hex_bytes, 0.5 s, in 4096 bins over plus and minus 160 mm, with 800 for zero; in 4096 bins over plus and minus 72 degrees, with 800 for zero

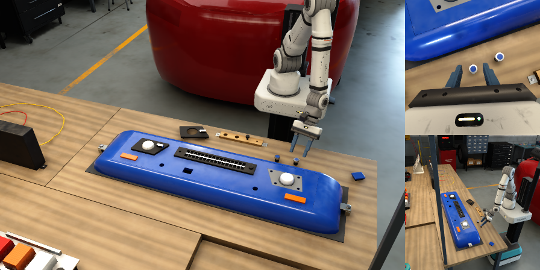R 373 994 1138, -32 83 -45, -82 0 58, 46. Base. Camera 1060, -1 62 79, 100 2 0

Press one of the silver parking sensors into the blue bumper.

77E7FA93180080080094A800800800
